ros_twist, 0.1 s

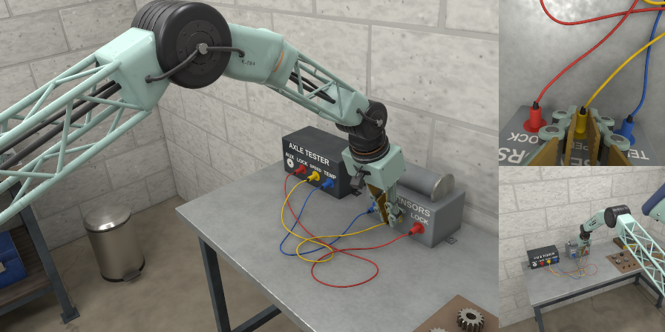R 1152 24 68, 33 0 -94, -1 100 0, 14. Base. Camera 348 -608 786, 46 75 -47, 81 -57 -11

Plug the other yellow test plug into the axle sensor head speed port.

twist: {linear: {x: 0.000, y: 0.000, z: 0.000}, angular: {x: 0.00, y: 0.00, z: 0.00}}
gripper: {position: 0.000}
cmd_vel: {linear: {x: 0.000, y: 0.000}, angular: {z: 0.00}}
